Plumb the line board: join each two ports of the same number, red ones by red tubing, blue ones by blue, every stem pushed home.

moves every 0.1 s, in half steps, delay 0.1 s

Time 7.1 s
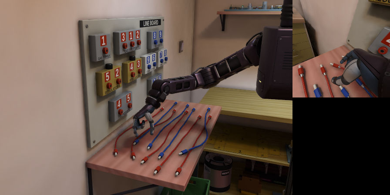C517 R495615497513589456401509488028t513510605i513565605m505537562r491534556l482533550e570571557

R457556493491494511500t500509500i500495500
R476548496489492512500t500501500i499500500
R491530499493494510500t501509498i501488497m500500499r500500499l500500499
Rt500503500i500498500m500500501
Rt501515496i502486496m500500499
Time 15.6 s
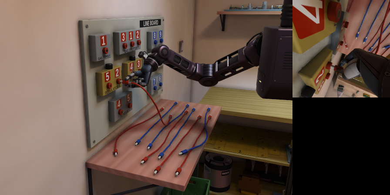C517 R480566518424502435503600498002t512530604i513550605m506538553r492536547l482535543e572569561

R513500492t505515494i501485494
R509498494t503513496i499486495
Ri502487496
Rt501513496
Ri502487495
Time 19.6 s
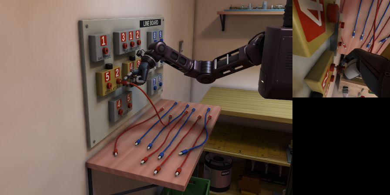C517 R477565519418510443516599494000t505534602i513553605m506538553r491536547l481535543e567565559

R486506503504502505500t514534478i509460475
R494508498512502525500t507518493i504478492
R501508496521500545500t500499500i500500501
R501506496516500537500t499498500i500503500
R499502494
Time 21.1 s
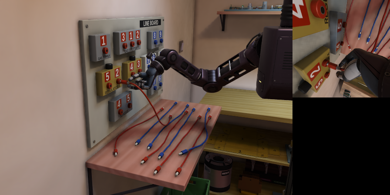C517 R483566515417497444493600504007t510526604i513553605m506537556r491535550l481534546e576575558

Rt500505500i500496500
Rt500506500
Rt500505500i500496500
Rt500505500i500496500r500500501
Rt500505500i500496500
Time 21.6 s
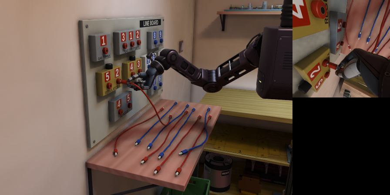C517 R483566515417497444493600504001t512530605i513550605m506537562r491534555l482533550e576575558

Rt500505500i500495500
Rt500506500i501494500
R499500497t500507499i501493499
Rt500509499i501492498
Rt501510497i502492497
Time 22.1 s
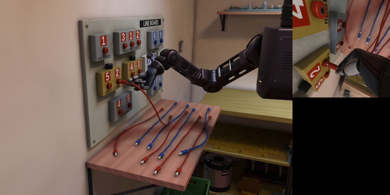C517 R483566515417497444493600504000t512532606i513547606m506537562r491534556l482533550e576575558

Rt502520493i503481493m500500498r500500498l500500499
Rt503530487i506471486m500500497l500500498
Rt503533485i506468483r500500497l501500498
Ri505470483m500500497l501501498
Rm500500497r500500498l501501498
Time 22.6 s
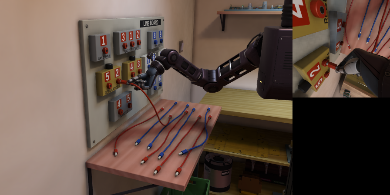C517 R483566515417497444493600504000t513536606i514545606m506537559r491534554l482533548e576575558

Rr500500498
Rm500500497r500500498l500500498
R497500498r500500498l500500498
R489500502r500500498
R478502507m500500498r500500498l500500498
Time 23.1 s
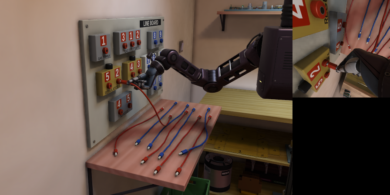C517 R483566515417497444493600504000t513537605i514544606m506537556r492534551l482534545e576575558

R473502511m500500498r500501498l500501498
R468502515m500500498
R470502513m500500498r500501499
R470502513t507529486r500501499
R471502512501502503500l500501500
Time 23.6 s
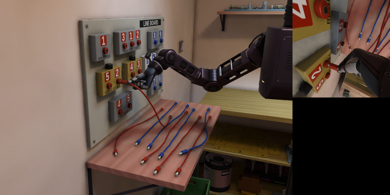C517 R482566516418497443494600504000t509538605i514544606m505538554r492535548l482534543e574575558

hold
Rr500501499
R471500512
R467500514
R464498515
hold
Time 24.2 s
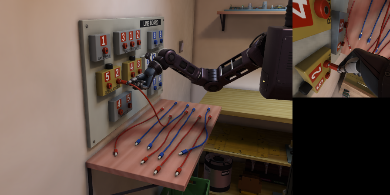C517 R482566516418497443493600504000t509538605i514544606m505538554r492536547l482535543e574574557

R463498516
hold
hold
R467496514
R467494514
R469496511
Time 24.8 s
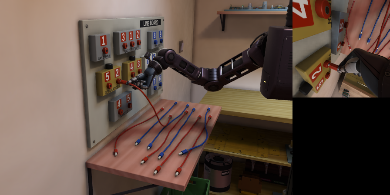C517 R481566516418497443494600504000t509538605i514544606m505538554r492536547l482535543e573574557

hold
hold
R482498505
R490500501
R498500496
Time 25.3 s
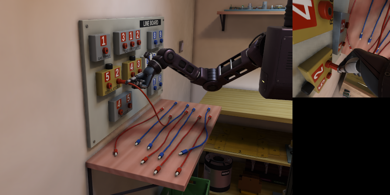C517 R481566516418497443494600504000t509538605i514544606m505538554r492536547l482535543e573574557

R507498493
hold
hold
hold
hold
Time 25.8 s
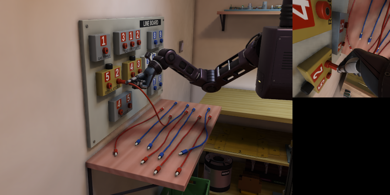C517 R481566516417497444493600504000t509538605i514544606m505538554r492536547l482535543e575575558

Rt507528486i506471484
Rt505519492i504479490m500499501r500499501l500500501
Rt504501498i501496497m500498504r500499503l501498504
Rt503489500i499509500m500497506r500498507
Rt503487499i498510499m500499506r500499505l500499503
Rt503487499i498511499m500500503l500500501
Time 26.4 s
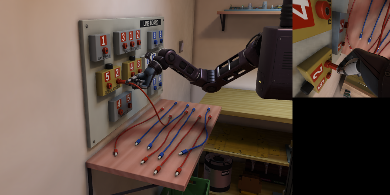C517 R481566516417497444493600504000t510535605i514545605m505536557r492535550l482534546e575575558

Rt501493500i498509500m500500502r500500502l500500501
Rt500498500i499503500m500500502l500500501
Ri500499501
Rm500501501r500500502l500500501
Rl500500501
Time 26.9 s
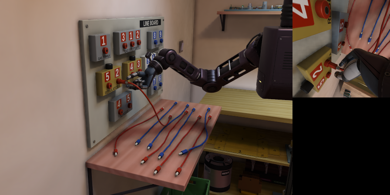C517 R482566516417496444493600504009t512524604i512555605m505536562r492534554l482534548e575575558

R502498497l501499502
hold
hold
hold
Rt500498501i500502500
hold
Rt500498500i500502500
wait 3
R508500503
R519500515
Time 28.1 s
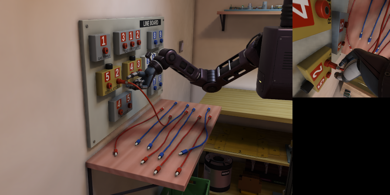C517 R482565516417496444493600504011t512522604i513556606m505537562r492534556l483533550e575575558

R534504528508490498500
R551512539519476496500
R559524551528466497500
R558542560535458497500e555458565
R552552566541454496500e551444565
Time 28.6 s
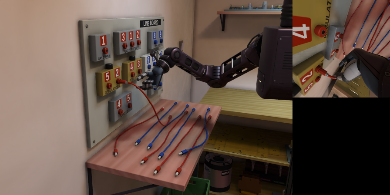C517 R493570526428507431492598518012t512522604i513556606m505537562r492534556l483533550e583572567

R547554567541454496500e542440556
R542554564540454498500e530450542
R538552561542454499500e522454532
R537550560544454498500e516462523
R535548556546454499500e511464519
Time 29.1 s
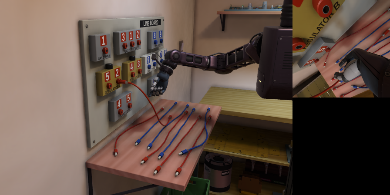C517 R505585542461537416481586547012t512522604i513556606m505537562r492534556l483533550e593559580

R531548554545456501500e507474514
R528546555545456501500e503480509
R528544552546456499500e506478509
R527540549546458499500e504480508
R527536549546458499500
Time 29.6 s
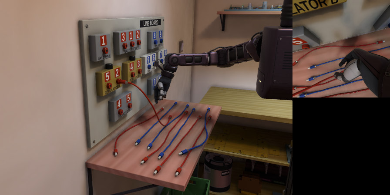C517 R514598557493569428458563565012t512522604i513556606m505537562r492534556l483533550e595552583

R526534551546458499500
R526532548546460499500
R527530547548460500500
R528528545548460500500
R529528543548460500500
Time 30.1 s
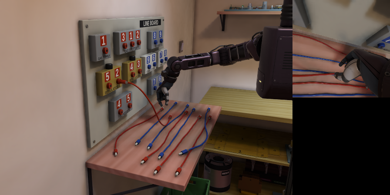C517 R522608572514592464433535565012t512522604i513556606m505537562r492534556l483533550e598550584

R527528542546462499500
R527530539549462499500
R524534535549462499500
R523536534547462498500
R521538530547462498500
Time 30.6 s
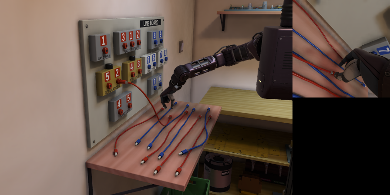C517 R528616585519598512413511548012t512522604i513556606m505537562r492534556l483533550e603550586

R520538528547464498500
R517538521543468497500
R510532514534476496500
R506522506523484498500
hold
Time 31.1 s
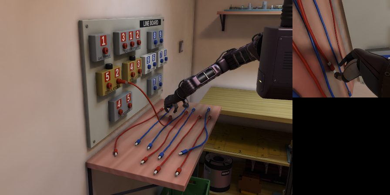C517 R532625592513586549403501524012t512522604i513556606m505537562r492534556l483533550e606554585

hold
R501500498500500500500
hold
R498506496
R491516492
R489524491
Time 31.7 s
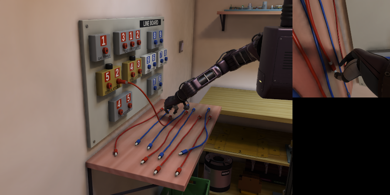C517 R532627592512585552403500522012t512522604i513556606m505537562r492534556l483533550e606556584

R494526491
R499520494
hold
hold
hold
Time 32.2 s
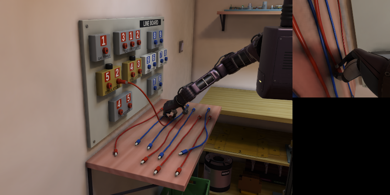C517 R531632591512585552403500522012t512522604i513556606m505537562r492534556l483533550e603559582

hold
Rt500505500i500494500
hold
Ri500494500
Rt500504500i501493500
Rt501504499i501494498
Rt502513496i503485494m500500498r500500498l500500499
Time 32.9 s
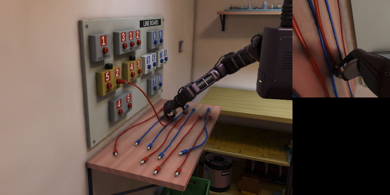C517 R531632591512585552403500522005t512526604i513551606m505537562r492534556l483533550e603559582

Rt503522491i505478489m500500497l500500498
Rt503525489i505477488r500500497
Rt503525489i505477489m500500497l501500498
Rm500500497r500500498l501500498
Rr500500498
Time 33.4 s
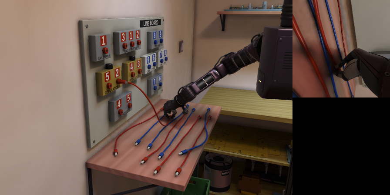C517 R531632591512585552403500523003t513527604i513549605m505537559r492534553l483533548e604559582

Ri505476488m500500497r499500498l500500498
hold
R499496497m500500497r500500498l500500498
R499478497500496500500
R499454497499494502500
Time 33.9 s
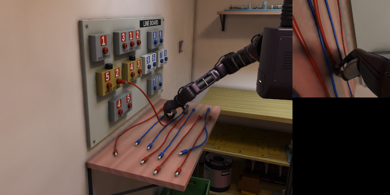C517 R531631591512585552403500522002t513528604i513549605m506537555r492534550l483533545e604559582

R497426491496488502500m500501498r500501498l500501499
R492406483492480504500
R487396472489474505500
R484392466488470507500
R482392462487468508500r499501499l500501499
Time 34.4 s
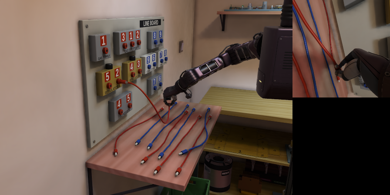C517 R528610587501588548400498506003t513528604i513549605m506538553r492535548l482534544e609549587

R482392459489466509500
R481394456488464511500
R482394455488462511500
R482396455489460512500
R483396457491458513500
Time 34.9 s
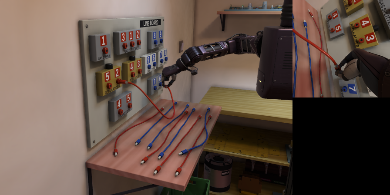C517 R523583576479591535404488475003t513528604i513549605m506538553r491536547l482535543e616537590

R480394458493456514500
R480394461493456514500
R480394461496454514500
R479396462498452513500
R473396465503450514500e461490501
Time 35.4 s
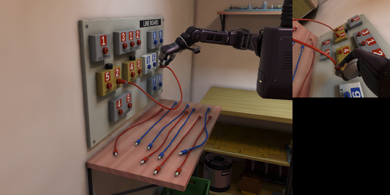C517 R518555566458589518423475441003t513528604i513549605m506538553r491536547l482535543e617532590

R468398469504450515500
R457408478508452513500
R446424488509456511500
R445450500509468508500
R452476507508480506500
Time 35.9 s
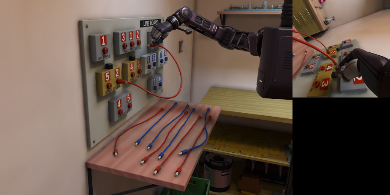C517 R506532560444583502457472414003t513528604i513549605m506538553r491536547l482535543e600530588

R474492507506490502500
hold
hold
hold
hold
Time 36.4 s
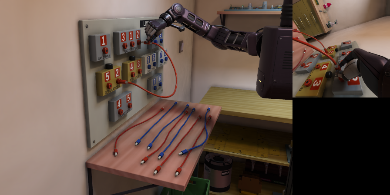C517 R501530562443582500463474411003t513528604i513549605m506538553r491536547l482535543e591530586

hold
R497500498
R493502500
R492500502500498500500
R492500502
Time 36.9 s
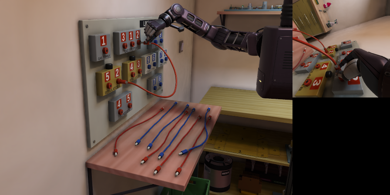C517 R500531562443582500463474411003t513528604i513549605m506538553r491536547l482535543e590530586

R493498500
R493498500
R496498499
hold
hold
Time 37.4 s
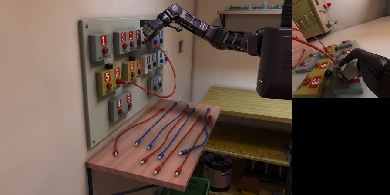C517 R499530563443582500463474410003t513528604i513549605m506538553r491536547l482535543e588530585

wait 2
R493500500501490503500t502526488i505473486r500501499
R488502504501480506500t502527487i506472485
R483504508503472507500e468500486
R480506508503472507500
R477506506504476505500e471488486
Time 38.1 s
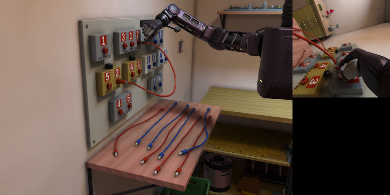C517 R498531564441580494475474407003t514528604i513549605m506538553r491536547l482535543e585530583

R477506506502486504500e478484490
R477508506501494503500t498526488
R477508506
Rt495525489i506471484
Rt498525488
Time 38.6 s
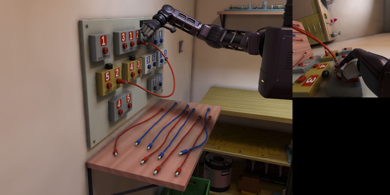C517 R496530564439578487488475404001t518530603i513550606m506538553r491536547l482535543e580528581

hold
hold
hold
hold
R492504497498528492500t498514495i503483493e533494515
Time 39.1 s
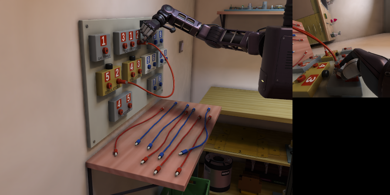C517 R496530564439578487488475404001t520531603i513550606m506538553r491536547l482535543e580528581

R501500491496550488500t499501500i500498500
R502500489497540491500t500498500i499502500
R503502492498518496500t501498500i499503500
R507502490t502499499
R518502488
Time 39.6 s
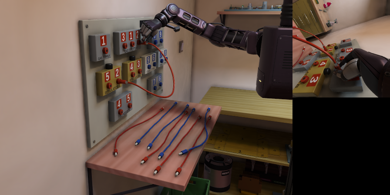C517 R496531564443582500463475411006t519527604i513553606m506538553r491536547l482535543e587526585

R526502486
R529502486
R518500491t499501500i500501499m500500502r500500501l500500501
R508500496t496500501m500499504r500499504l500499503
Rt494499501m500497505r500497504l500498505
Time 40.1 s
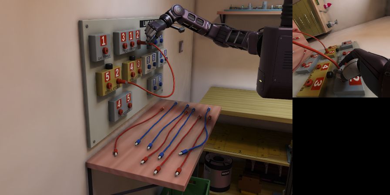C517 R501531562443582500463474411006t520527603i513554605m506538554r491536547l482535543e593527586

Rm500500504r500499504
Rt496502501i500497501m500500506r500499506l501499505
hold
R502498497t498503500i500496500
Rt499505500i500493500r500500501
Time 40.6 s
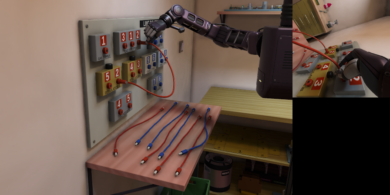C517 R501532562443582500463474411004t513528605i513552606m506536561r491534555l482533550e593527586

Rt500505500i501493500
Rt500504500i501494500
Rt500505500i501492499
Rt500506500i501492498
Rt500507500i501492498
